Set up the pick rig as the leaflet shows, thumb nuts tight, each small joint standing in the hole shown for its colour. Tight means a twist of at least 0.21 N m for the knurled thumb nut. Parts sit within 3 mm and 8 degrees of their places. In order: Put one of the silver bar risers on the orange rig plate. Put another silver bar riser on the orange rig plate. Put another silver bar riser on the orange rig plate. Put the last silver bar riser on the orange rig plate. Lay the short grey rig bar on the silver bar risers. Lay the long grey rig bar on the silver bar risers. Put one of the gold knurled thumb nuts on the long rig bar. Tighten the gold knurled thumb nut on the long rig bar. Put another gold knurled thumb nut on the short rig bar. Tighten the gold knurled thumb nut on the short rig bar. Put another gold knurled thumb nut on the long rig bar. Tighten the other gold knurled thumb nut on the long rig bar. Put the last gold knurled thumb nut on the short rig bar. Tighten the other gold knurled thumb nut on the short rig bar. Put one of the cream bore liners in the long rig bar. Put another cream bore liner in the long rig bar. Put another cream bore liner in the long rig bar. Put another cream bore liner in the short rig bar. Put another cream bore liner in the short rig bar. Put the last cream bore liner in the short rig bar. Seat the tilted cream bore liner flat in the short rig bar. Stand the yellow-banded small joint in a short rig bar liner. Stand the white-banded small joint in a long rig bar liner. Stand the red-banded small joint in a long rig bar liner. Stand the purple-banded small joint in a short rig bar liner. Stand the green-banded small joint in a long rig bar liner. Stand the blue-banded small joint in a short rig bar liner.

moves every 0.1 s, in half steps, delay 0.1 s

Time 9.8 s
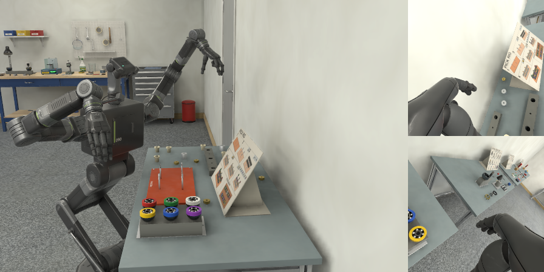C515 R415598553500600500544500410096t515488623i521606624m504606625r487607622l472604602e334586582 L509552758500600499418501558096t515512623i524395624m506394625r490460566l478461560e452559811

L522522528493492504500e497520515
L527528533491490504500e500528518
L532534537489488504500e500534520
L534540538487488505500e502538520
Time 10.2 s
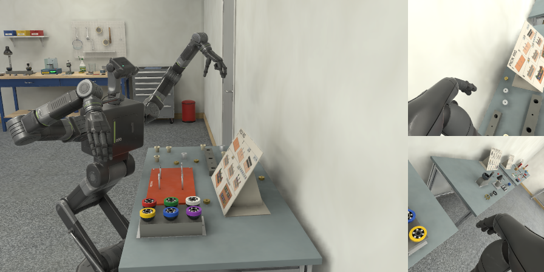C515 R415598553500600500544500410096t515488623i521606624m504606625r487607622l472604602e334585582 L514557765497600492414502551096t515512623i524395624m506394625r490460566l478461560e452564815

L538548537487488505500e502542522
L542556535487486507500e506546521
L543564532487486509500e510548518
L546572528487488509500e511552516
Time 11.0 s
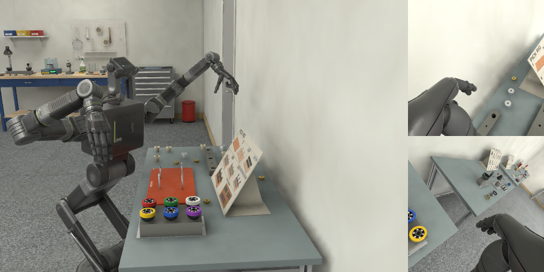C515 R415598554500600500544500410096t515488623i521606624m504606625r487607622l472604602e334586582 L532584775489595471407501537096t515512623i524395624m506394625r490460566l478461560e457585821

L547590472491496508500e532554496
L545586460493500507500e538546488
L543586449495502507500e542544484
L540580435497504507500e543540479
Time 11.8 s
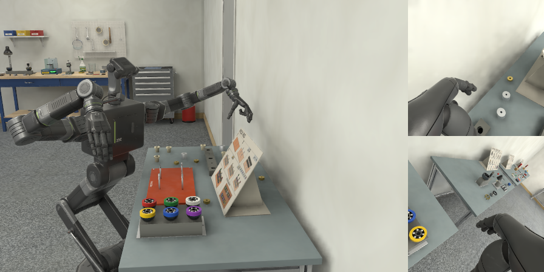C515 R415598554500600500544500410096t515488623i521606624m504606625r487607622l472604602e334586582 L549618754478591465408493540096t515512623i524395624m506394625r490460566l478461560e474602813

L519544413507510496500
L516536417509510494500e542508463
Re498496502 L513530420511510492500e532476467
L510520427510510490500e531466469
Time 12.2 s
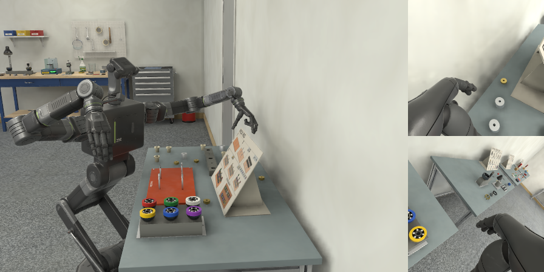C515 R415598553500600500544500410096t515488623i521606624m504606625r487607622l472604602e334585582 L553627738478593471411492545096t515512623i524395624m506394625r490460566l478461560e481604807

Re500504500 L508520429512510489500e530470466
L508518435514510489500e530476466
Re502502500 L506510450514508487500e522474469
L506504456514508487500e521472471
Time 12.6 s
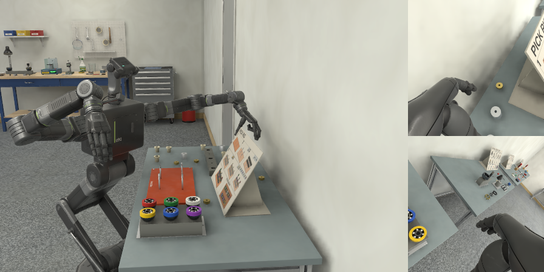C515 R415598553500600500544500410096t515488623i521606624m504606625r487607622l472604602e334586582 L555632724482597481414494551096t515512623i524395624m506394625r490460566l478461560e487598800

Re498496502 L506502466512508487500e515470475
L507498472512506487500e510468478
L506498478512504487500e510472478
L507492482510504490500e507476482
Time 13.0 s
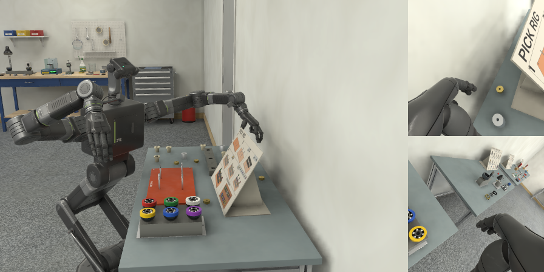C515 R415598553500600500544500410096t515488623i521606624m504606625r487607622l472604602e333585582 L557633717490599491416497555096t515512623i524395624m506394625r490460566l478461560e491592794

L506496489508504490500e505478485
L506494491506502491500e502480489
L503496493507502493500e502482489
L502494498505502495500
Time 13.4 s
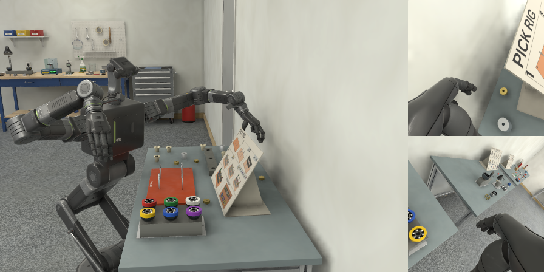C515 R415598553500600500544500410096t515488623i521606624m504606625r487607622l472604602e333585583 L559632714498600498418500557096t515512623i524395624m506394625r490460566l478461560e492586790

L502494500
L500496500502500498500
hold
hold
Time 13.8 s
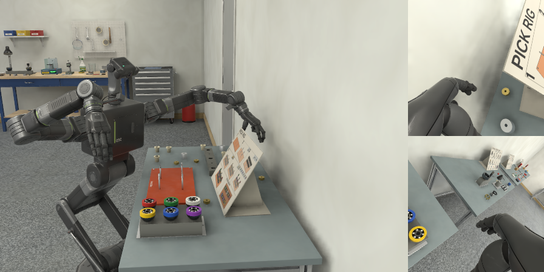C515 R415598553500600500544500410096t515488623i521606624m504606625r487607622l472604602e333585583 L560631713500600500418500557096t515512623i524395624m506394625r490460566l478461560e492586790

hold
hold
L498496502
L496496503
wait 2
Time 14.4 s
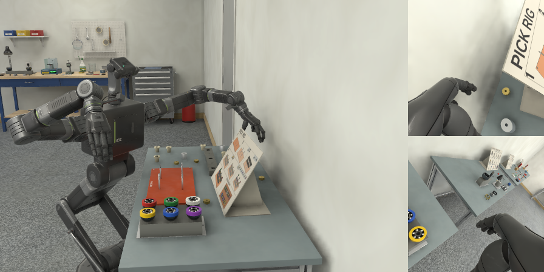C515 R415598553500600500544500410096t515488623i521606624m504606625r487607622l472604602e333585583 L560631713500600500418500557096t515512623i524395624m506394625r490460566l478461560e492586790

hold
L498506500t500496501i500507501m500504500
L498518500t500490501i500513501m500510500
L498538502t500489501i500514501m500512500
L498558502t500487500i500511500m500512500e500508502
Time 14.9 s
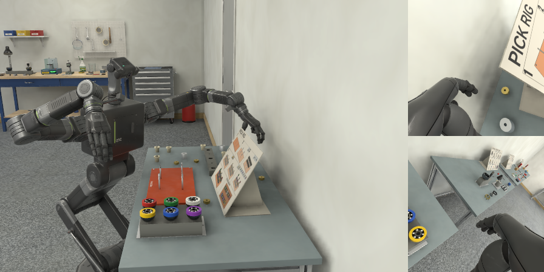C515 R415598553500600500544500410096t515488623i521606624m504606625r487607622l472604602e333585583 L559634713500600500418500557088t515505624i524405626m506401625r490460566l478461560e492586790

L498580502t500488500i500511500m500512500e504514499
L500588500t500488500i500504500m500512500e508534500
L498584500t500494500i500504500m500505500
L498570502t500495500i500503500m500505500
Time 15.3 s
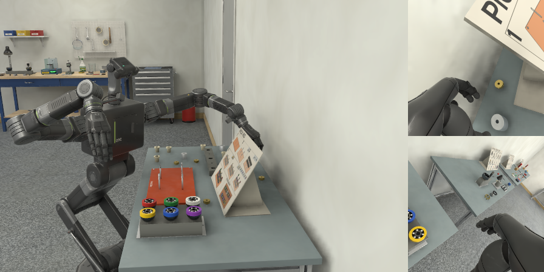C515 R415598553500600500544500410096t515488623i521606624m504606625r487607622l472604602e333585583 L560651713500600500418500557060t515491624i524415626m506416625r490460566l478461560e493590790

L498546500t500493500i500505500r500499499l501500499
L498530500t500499500i500501500m500502500r500499500l501500500
L498512500t500494500i500503500m500504500
Lt500502500i500499500m501500500r500500501
